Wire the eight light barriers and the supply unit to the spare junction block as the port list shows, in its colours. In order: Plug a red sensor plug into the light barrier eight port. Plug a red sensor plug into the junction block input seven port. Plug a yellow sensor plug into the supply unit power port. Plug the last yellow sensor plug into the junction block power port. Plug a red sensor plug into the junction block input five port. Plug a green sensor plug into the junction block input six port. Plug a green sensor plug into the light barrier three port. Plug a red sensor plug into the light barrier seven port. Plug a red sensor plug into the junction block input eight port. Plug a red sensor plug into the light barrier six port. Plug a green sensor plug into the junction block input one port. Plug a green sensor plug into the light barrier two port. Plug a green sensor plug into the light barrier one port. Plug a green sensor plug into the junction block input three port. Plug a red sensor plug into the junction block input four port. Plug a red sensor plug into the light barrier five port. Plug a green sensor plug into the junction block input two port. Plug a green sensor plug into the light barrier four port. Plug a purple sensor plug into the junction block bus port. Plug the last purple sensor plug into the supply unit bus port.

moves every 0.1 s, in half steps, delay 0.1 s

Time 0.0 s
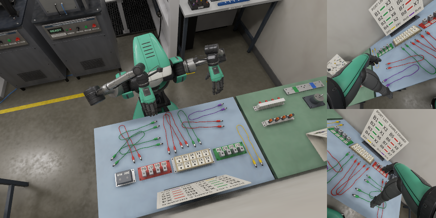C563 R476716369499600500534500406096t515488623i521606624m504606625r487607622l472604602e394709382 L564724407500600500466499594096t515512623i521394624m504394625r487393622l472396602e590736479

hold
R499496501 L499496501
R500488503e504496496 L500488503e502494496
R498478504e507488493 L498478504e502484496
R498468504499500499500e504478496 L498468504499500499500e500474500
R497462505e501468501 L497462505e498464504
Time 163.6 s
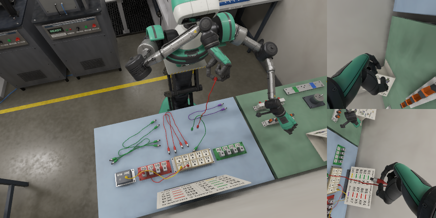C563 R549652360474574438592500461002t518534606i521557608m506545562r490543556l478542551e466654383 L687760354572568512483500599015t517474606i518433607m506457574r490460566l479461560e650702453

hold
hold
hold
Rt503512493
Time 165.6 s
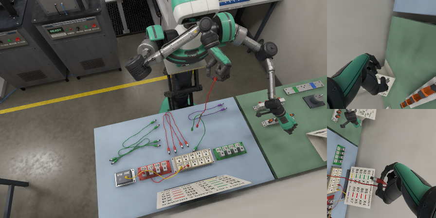C563 R549652360474574438592500461002t520534606i521557608m506545562r490543556l478542551e466654383 L687760354572568512483500599015t517474606i518433607m506457574r490460566l479461560e650702453

hold
hold
hold
hold
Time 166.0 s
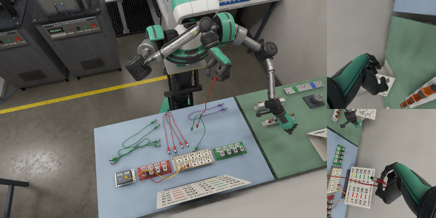C563 R549652360474574438592500461002t520534606i521557608m506545562r490543556l478542551e466654383 L687760354572568512483500599015t517474606i518433607m506457574r490460566l479461560e650702453

hold
R505500503 L492492497500506497500
R515504505e510490502 L481486493500516494500
R531508507499500501500 L464476487500530492500
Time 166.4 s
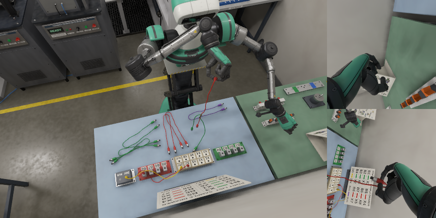C563 R549652360474574438592500461002t520534606i521557608m506545562r490543556l478542551e466653383 L686759353574567510486500599015t517474606i518433607m506457574r490460566l479461560e651701454

R543510509 L449468479499542490500
R555516513496498501500 L432466472499550487500
R560516513 L420468467497558484500
R563518513496498501500 L411474464495562483500
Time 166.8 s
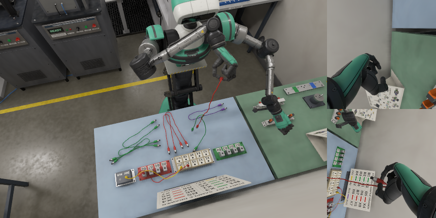C563 R559655363474573436593500462002t520534606i521557608m506545562r490543556l478542551e475651383 L674752347578560486517500599015t517474606i518433607m506457574r490460566l479461560e653699459

R563516513 L411480464494562484500
R563518513496498501500 L410482462492562485500
R563518513496498501500 L410484462491562487500e501492499
R563518513496498501500 L410486462489562488500e499494490
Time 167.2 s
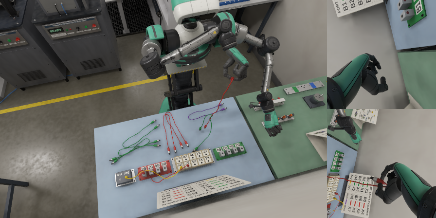C563 R572659365474571435593500463002t520534606i521557608m506545562r490543556l478542551e487651384 L655748338571550450558500582015t517474606i518433607m506457574r490460566l479461560e654698460

R563516513496498501500 L410488462487562488500e497498484
R562518512496498501500 L410490462485562489500e493504477
R559524512496496501500t502511495i500489493 L410490462486562491500
R548540508496492501500t501506497i499493496 L409490461486562494500
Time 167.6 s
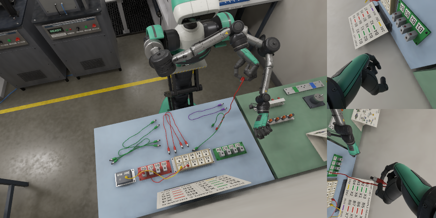C563 R585662368473569432593500464002t520534606i521557608m506545562r490543556l478542551e498650386 L636745329546538420587500549015t517474606i518433607m506457574r490460566l479461560e652698456

R534558502494488500500t500505498i499495497 L409490461485562495500e477516451
R511578488494482500500e477536477 L409492461483562499500e469516442
R489592472494478500500e451546469 L412492461483562499500e460516431
R470598457494476500500i501494497e425556465 L417494464484558501500
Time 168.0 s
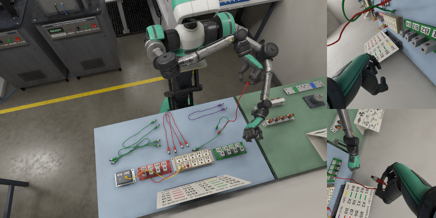C563 R591676367480566427596500473003t520533606i518558608m506545562r490543556l478542551e495657383 L616742321507527404600501507015t517474606i518433607m506457574r490460566l479461560e646701444

R458600447496476501500e418564469 L427496469487550501500
R450594438496478501500e412560477 L446494476490536501500
R448590433493482501500e412554485 L465494485493522501500
R446586430493484501500e414550494 L485498495497510500500e485504486
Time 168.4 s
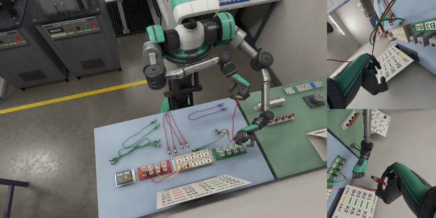C563 R583696355492563423599500489003t520533607i518558608m506545562r490543556l478542551e478669378 L601741314476518405597500476015t517474606i518433607m506457574r490460566l479461560e637704432

R443584430493488501500t499505497e418550501 L496500501e495502494
R440578427494490500500e423546507 Le499498499
R437578427494492500500e427542512
R433578425494496500500e433540515
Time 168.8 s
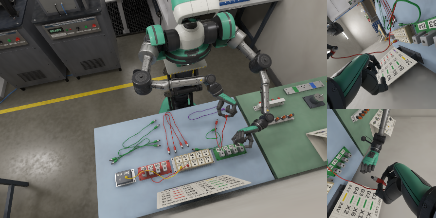C563 R571713340498559419600500498003t520533606i518558608m506545562r490543556l478542551e462679379 L600741314474517405596499473015t517474606i518433607m506457574r490460566l479461560e636704431

R430576425494498500500e442538517
R429570427494502500500e449534518
R428570428493504501500e455534519
R429570429493506501500e465536518
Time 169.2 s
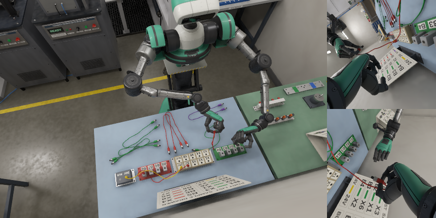C563 R557728325499556417600500498003t520533606i518558608m506545562r490543556l478542551e451686382 L600741314474517405596499473015t517474606i518433607m506457574r490460566l479461560e637704431

R430576431493508501500e476542516
R440580433493512498500e489546512
R451590436494514500500
R468598443493516501500t499507497i501493496
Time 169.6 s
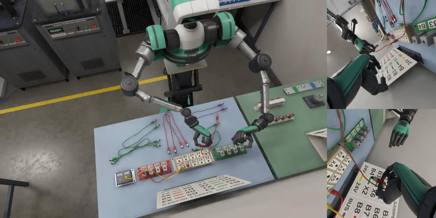C563 R543745310493552415600500492003t520533606i518558608m506545562r490543556l478542551e448696385 L600741314474517405596499473015t517474606i518433607m506457574r490460566l479461560e637704431

R482602449493518501500t500508496i502492495
R494602460493520501500t500509496i502491495
R502590469494520500500t501511495i502490495
R505566479496514501500t501512494i502489494
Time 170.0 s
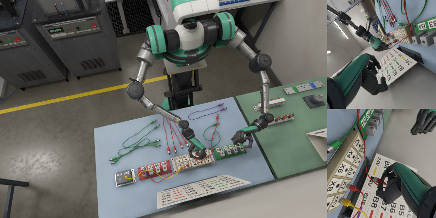C563 R539766300481548415598500479003t519533606i519558607m506545562r490543556l478542551e458711386 L600741314474518405596499473015t517474606i518433607m506457574r490460566l479461560e637704431

R505540488497510500500t501513493i502488493e538524504
R506516495i502487493
R504504499t501511495i500488494
Rt501507497i500492496
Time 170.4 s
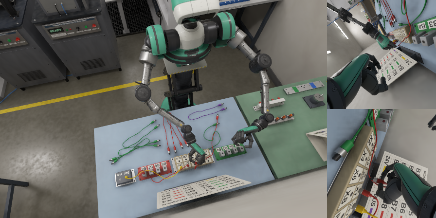C563 R540773298476547415596500473002t518534606i518557607m506545562r490543556l478542551e463714387 L600741314474517405596499473015t517474606i518433607m506457574r490460566l479461560e636704431

Rt501506498i501494497
hold
hold
L501498501
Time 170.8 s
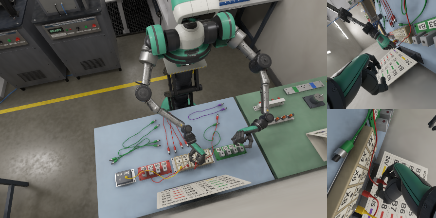C563 R540773298476547415596500473003t519533607i518557608m506545562r490543556l478542551e463714387 L600741314474517405596500473015t517474606i518433607m506457574r490460566l479461560e636704431

R501496501
L501498501
R500498500
hold
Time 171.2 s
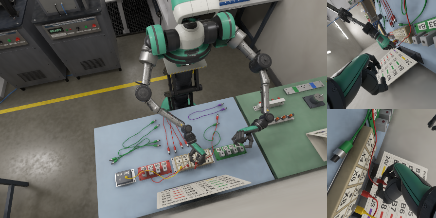C563 R540773298476547415596500473003t519533607i518557608m506545562r490543556l478542551e463714387 L600741314474517405596499473015t517474606i518433607m506457574r490460566l479461560e637704431

hold
hold
hold
hold
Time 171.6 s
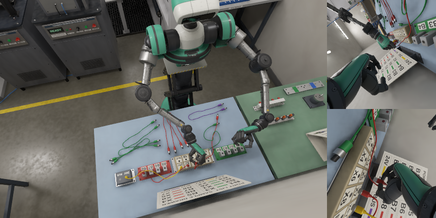C563 R540773298476547415596500473003t519533607i518557608m506545562r490543556l478542551e463714387 L600741314474517405596499473015t517474606i518433607m506457574r490460566l479461560e637704431

R500508500500500503500
R499518501501500504500
R499522501501500504500
R500518500501500504500
R500514500
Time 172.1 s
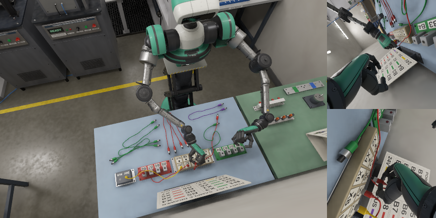C563 R540776298475547415596502473003t519533607i518557608m506545562r490543556l478542551e465715387 L600741314474517405596499473015t517474606i518433607m506457574r490460566l479461560e637704431

R499510501
R499508501
R500506500
R501504501
